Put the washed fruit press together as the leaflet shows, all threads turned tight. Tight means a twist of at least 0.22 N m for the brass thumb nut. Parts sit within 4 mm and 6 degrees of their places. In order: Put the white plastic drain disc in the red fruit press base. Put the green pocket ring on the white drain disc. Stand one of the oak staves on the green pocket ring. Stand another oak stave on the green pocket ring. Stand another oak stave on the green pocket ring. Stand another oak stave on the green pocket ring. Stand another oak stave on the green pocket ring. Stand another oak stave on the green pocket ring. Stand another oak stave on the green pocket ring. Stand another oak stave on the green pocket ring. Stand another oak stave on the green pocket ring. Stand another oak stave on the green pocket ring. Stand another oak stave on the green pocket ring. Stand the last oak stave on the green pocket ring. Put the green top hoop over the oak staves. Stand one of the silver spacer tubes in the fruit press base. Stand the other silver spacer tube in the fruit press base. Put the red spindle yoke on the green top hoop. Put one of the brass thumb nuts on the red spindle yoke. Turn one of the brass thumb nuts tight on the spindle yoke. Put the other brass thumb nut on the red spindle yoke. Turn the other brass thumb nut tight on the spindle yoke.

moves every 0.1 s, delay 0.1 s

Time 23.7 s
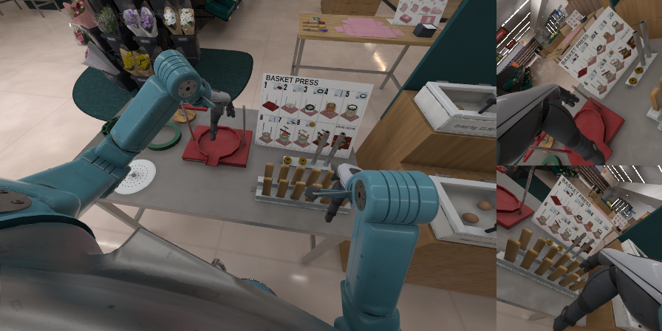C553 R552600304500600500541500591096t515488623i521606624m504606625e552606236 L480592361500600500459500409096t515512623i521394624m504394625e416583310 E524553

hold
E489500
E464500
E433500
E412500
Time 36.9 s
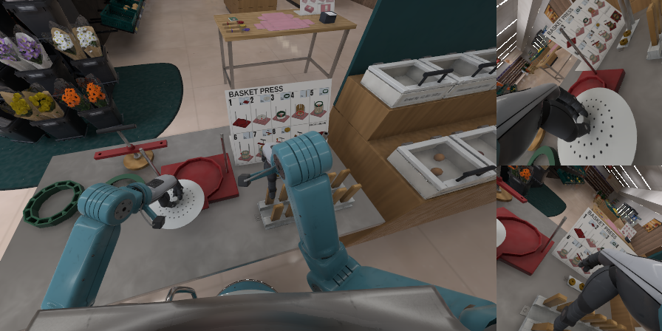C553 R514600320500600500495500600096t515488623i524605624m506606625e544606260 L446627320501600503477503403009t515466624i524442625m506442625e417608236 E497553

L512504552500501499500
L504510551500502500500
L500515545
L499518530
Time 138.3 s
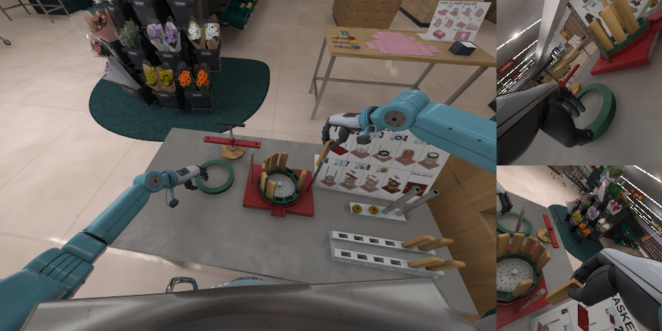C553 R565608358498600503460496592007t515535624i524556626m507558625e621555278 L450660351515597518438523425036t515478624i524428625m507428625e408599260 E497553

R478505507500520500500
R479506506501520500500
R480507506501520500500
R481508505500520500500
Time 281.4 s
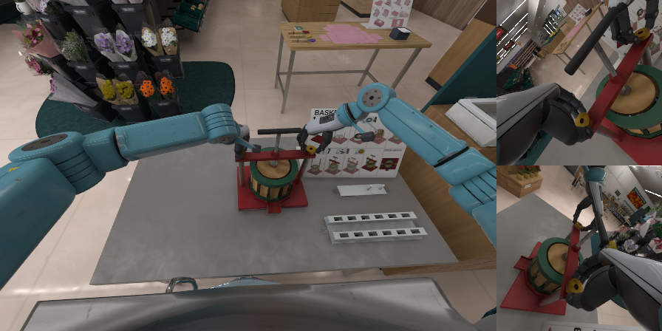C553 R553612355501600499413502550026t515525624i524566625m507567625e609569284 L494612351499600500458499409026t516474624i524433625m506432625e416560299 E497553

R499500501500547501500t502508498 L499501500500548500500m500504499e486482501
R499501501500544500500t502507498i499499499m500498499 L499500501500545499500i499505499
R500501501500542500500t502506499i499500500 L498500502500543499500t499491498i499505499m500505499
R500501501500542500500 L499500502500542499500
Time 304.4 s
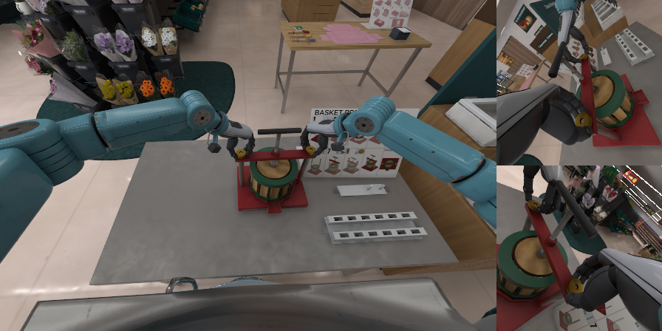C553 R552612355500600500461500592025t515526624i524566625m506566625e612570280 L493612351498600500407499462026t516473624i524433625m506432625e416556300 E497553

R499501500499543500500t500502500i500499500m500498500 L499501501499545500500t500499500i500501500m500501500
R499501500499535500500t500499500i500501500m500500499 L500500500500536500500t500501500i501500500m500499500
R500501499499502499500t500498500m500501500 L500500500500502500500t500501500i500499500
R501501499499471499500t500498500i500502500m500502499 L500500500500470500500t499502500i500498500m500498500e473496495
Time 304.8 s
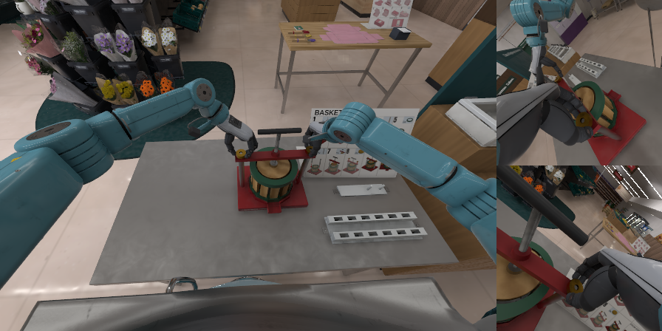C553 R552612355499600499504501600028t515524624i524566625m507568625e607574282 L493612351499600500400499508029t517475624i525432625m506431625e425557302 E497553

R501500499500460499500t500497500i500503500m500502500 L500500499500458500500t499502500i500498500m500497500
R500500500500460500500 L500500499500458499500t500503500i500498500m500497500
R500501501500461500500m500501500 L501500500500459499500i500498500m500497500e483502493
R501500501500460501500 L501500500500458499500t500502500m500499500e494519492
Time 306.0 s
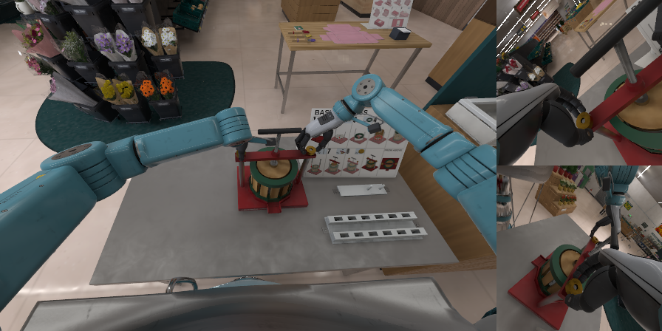C553 R553613355500600500403500477031t516523624i524569625m506569625e594563299 L494612351501600499528499404030t515476624i524432625m506431625e434567300 E497553

Rt499499500i500497501m500496501 L500501499500492501500t500501500i500505500m500505500
R499500499500501499500i500496500m500496500 Lt501495499i499503499m500502499
Ri500494500m500494500 Lt502482495i499508497m500506497
R501501500i500494500m500494500 Lt503471491i498513496m499511495
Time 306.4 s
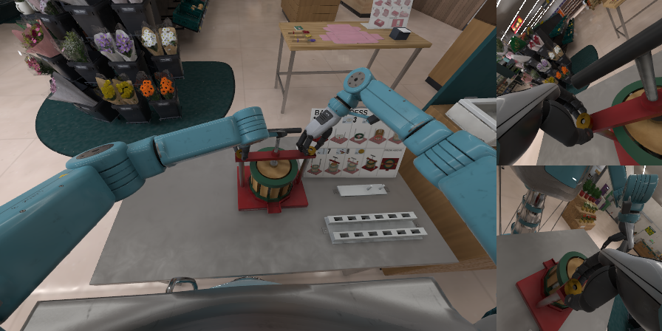C553 R552612355500600500407500464029t515521625i524565625m506565625e593563300 L494612351500600500542500409027t515476624i524434626m506434625e436567300 E497553

Rt500503500i500499500m500499500 Lt503474492i498513496
Rt501515497i499495498m500495497
R502501500500506499500t502527492i498490495m499490494 L500500500500507500500i498514496m500511496
R501501500500516499500t503533488i498485494m499485492 L500500500500516500500t503475492
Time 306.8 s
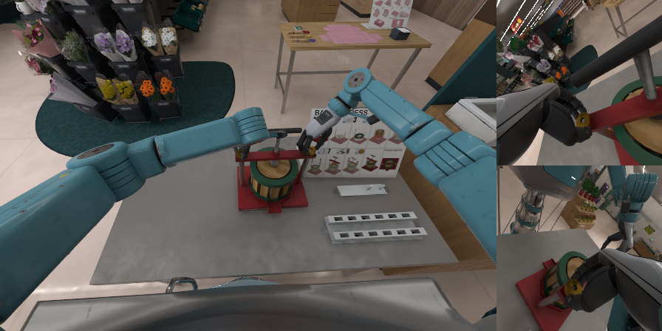C553 R552612355501600500406500465026t515523625i524564626m507563626e594563299 L494612351500600500541500409024t515474624i524434625m506435624e435567300 E497553

R500500500500523500500t504531489m499485493 L500500500500522500500t503474491i498515495
R500500500500525500500i498484495 L500500500500525500500e478494500
R500500499500525500500m499485494 L500500500500525500500t503473490i497515495m500512495
R500500499500525500500 L500500500500525500500t503472490
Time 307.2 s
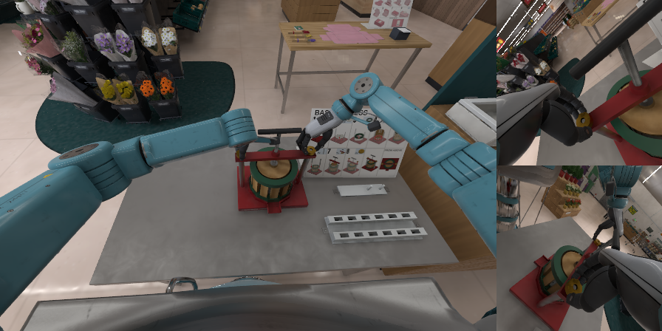C553 R552612355501600500400501497023t514525624i525563625m506563625e602565293 L493612351500600500510500400024t515474624i524434625m506435625e426566299 E497553

R500500499500525500500e519500484 L500500500500524500500i497516495
R500500499500525500500 L500500500500524500500t503471490
R500500499500524501500t506531489m499484493 L501500500499525500500
R500500499500524501500 L500500500499525500500
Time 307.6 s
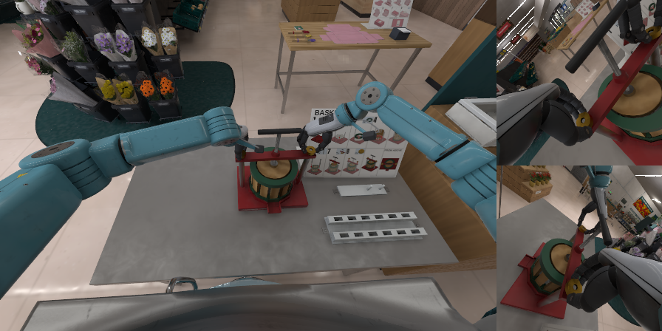C553 R552613355501600500405501532023t513525624i525563625m506563625e609566286 L493612351499600500474500403024t515473624i524434625m507435625e419564298 E497553

R500500499500525500500 L500500500500524499500
R500500498500525500500 L500500499500524499500
R500500498500525500500 L501500499500525500500
R499500498500525500500t507531489i496483494 L501500499500525500500e494490502
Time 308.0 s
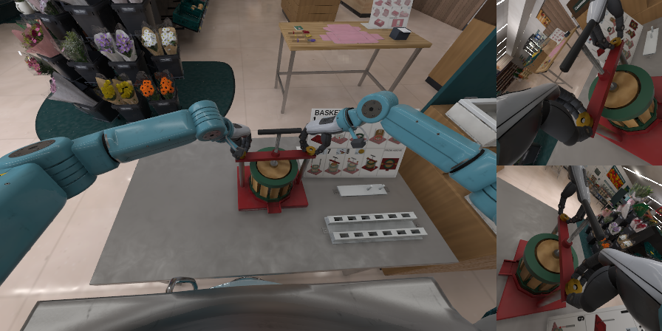C553 R553612355501600500422501563023t513525624i525563625m505563625e613566282 L493612351500600499442499419024t516473624i524434626m507435625e414562297 E497553

R499500498500525500500 L501500499500525500500t501472489m499512495
R499500498500525500500 L501500499500525500500
R499500498500525500500 L501500499500525500500
R499501498499525500500 L500500498500525500500t499472489i498517494
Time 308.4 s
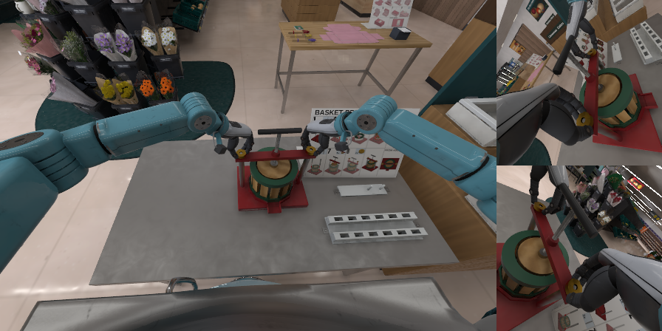C553 R553612355500600500450500587023t514525624i523564625m505562625e613567280 L493612351500600500417499444024t518473624i523434626m506436624e414559298 E497553

R499501498499525500500 L500500498500525500500
R499500498500525500500 L501500498500525500500t496472490
R499500498500525500500 L501500497500526500500
R499500498500525500500 L501500497500526500500
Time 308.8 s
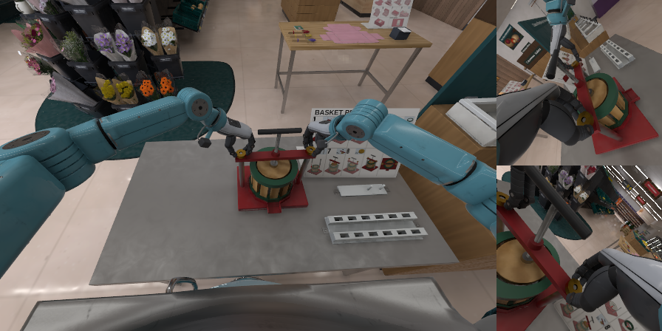C553 R553612355500600500483500599023t514525624i523564625m505563625e610571281 L493612351500600500403500476023t519473624i523433626m505437624e419559300 E497553

R499500498500521499500 L501500497500522500500
R499500498500515499500e491503506 L501499496500516501500t495473490i499519494m501509496
R499500498500510500500 L500499496500511501500
R500499499500499500500 L500499499500499500500t494472490
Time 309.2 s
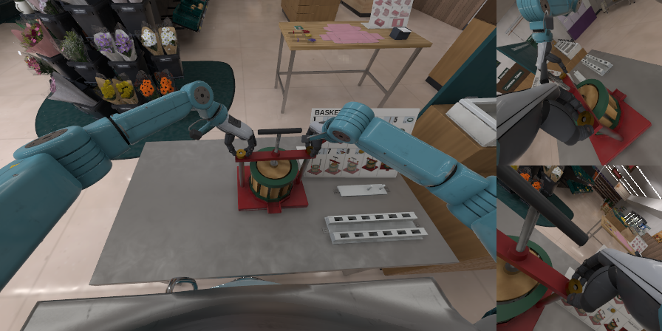C553 R553612355500600500509500600023t512525624i523563625m505563625e607573283 L494612352500600501400500502023t519473624i523432626m505437624e424559301 E497553

hold
hold
Lt494472490
hold
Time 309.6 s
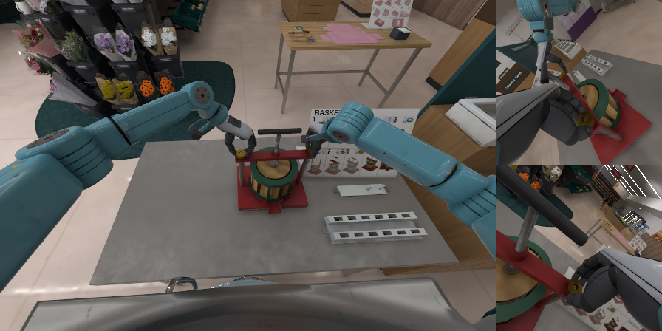C553 R553612355500600500506500600023t513525624i523564625m505563625e607572283 L494612352501600501400501498024t517473624i524433626m506437624e423560301 E497553

R500500499500501500500t509531489 Lt495476492i498516495m500507497
R500500499500509500500 Lt498490498i499507499m500503499
R499499499500518500500 Lt501500500i500499500m500499500
R499499499500523500500 Lt501501500
R499500499500525500500 Lt500501500i500498500m500498500
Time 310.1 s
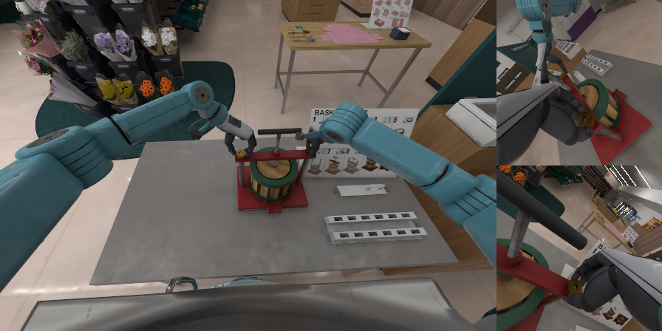C553 R553612355500600500526500596023t512525624i523563625m505563625e603575285 L494612352501600501400501499027t518475624i524431626m506436625e423560301 E497553

R499499499500518500500 Lt500502500i500498500m500498500
L500499499t500504500i500496500m500495500
Lt498506500i500494500m500490500
Rt513531489i497483493 Lt498504500i500496500m500490500
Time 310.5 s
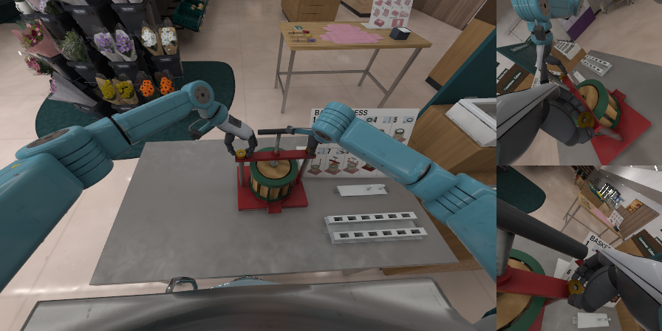C553 R553612355500600500540500591023t511525624i524563625m505564626e600576287 L494612352500600500400500499035t518479624i524427626m506431625e423560301 E497553

Li500499500m500495501
Lt499500500
Rt512527492i498485495m500485494 L499499499t499500500m500501500
Rt505511498i499494498m500494498 L497491499500497500500
Rt500499500i500501500m500501500 L494481499500493500500t499501500i500499500m500499500
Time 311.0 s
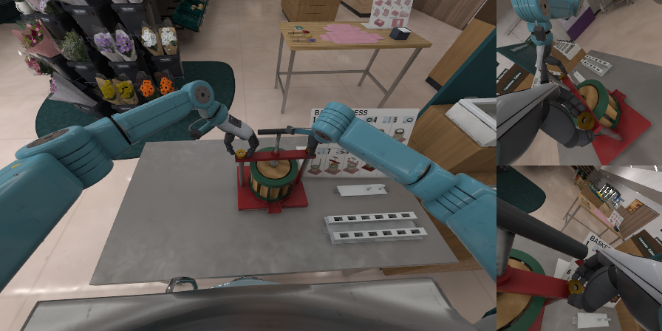C553 R553612355500600500540500591023t511525624i524563625m505564626e600576287 L494612352500600500400500499040t516481624i524426626m506426625e422559301 E497553

Rt500499500 L484471497500488500500t500502500i500497500m500497500
R500499499t500498500i499502500m500501500 L474467494500485500500
Rt501498500i499502500m500501500 L464468491500483500500t500502500
R500499500t501496500i500504500m500504500 L458474489500483500500e453484481
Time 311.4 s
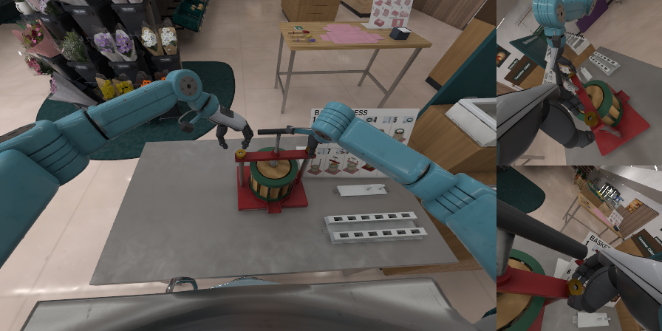C553 R553612355500600500541500591029t510523624i524566626m505566626e600576287 L486600350500600501402500481044t515482624i524423626m506423625e408554297 E497553

R500493500t503494500i500509500m500510499 L461482489500483500500
R500485500500499499500t503496500m501509499 L467491490499484500500
R505478499500496499500t503499500i500505500m501505499 L479499494499487499500
R511476498500491500500t502500500 L490505498499490499500
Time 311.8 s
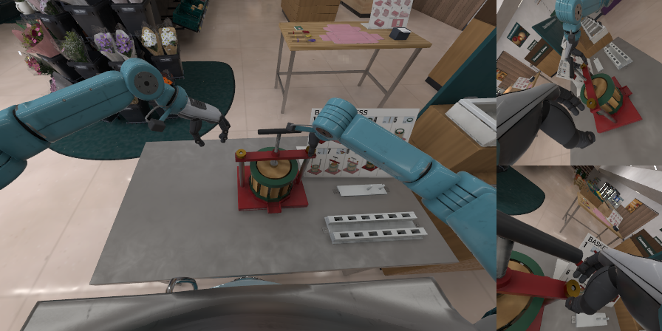C553 R553608355500600500540500592042t513518624i523575626m505575625e601574288 L470593346500600501409501458046t515483624i524423626m506423625e394550289 E497553

R523474497500487500500t502499500i500502500m501501500 L498505500500495500500
R534473496499484500500 L500502500
R539476495499483501500
R540481494500483501500
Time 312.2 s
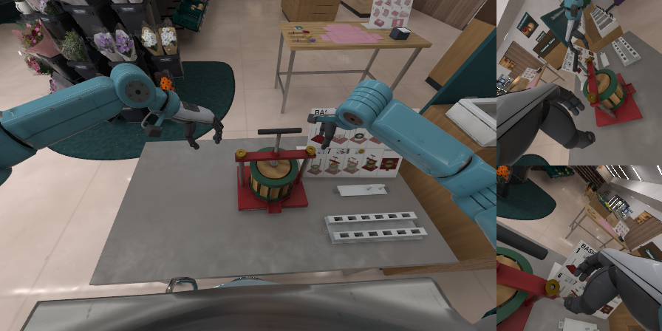C553 R564597353501600500521500598044t515517624i523577626m507576625e614566281 L469594346501600501412501452046t515483624i524423626m506423625e393551288 E497553

R535490495500484500500
R527497496500485500500
R516502498500488500500
R507505499500492500500
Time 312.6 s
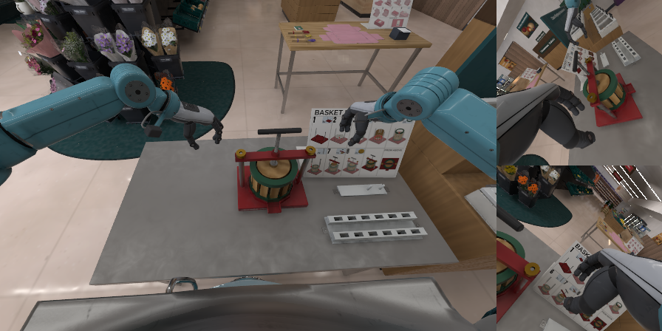C553 R577593351500600500498500600044t515517624i523577626m507576625e623560271 L469594346501600501412501452046t515483624i524423626m506423625e393551289 E497553

R502504500500496500500
R501502500
hold
hold
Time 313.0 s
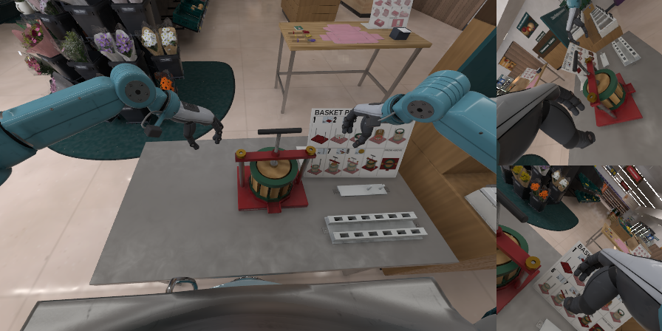C553 R578595351500600500493500600044t515517624i523577626m507576625e624559270 L469594346501600501412501452046t515483624i524423626m506423625e393551289 E497553

hold
hold
hold
hold
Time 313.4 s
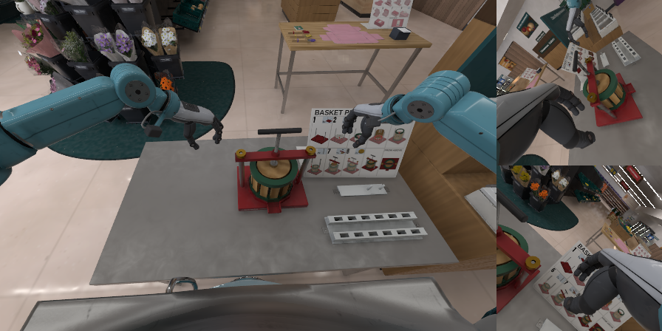C553 R578595351501600500493500600044t515517624i523577626m507576625e624559270 L469594346500600501412501452046t515483624i524423626m506423625e393551289 E497553

hold
hold
hold
hold
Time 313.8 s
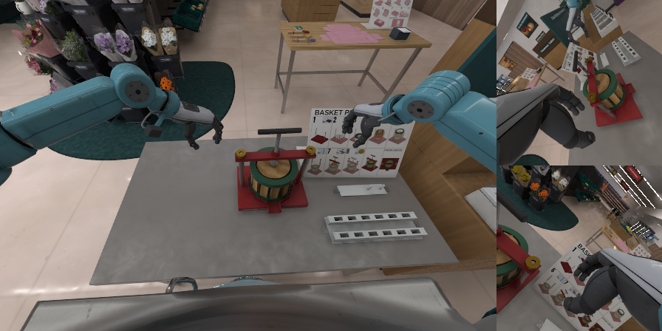C553 R578595351501600500493500600044t515517624i523577626m507576625e624559270 L469594346500600501412501452046t515483624i524423626m506423625e393551289 E497553

done
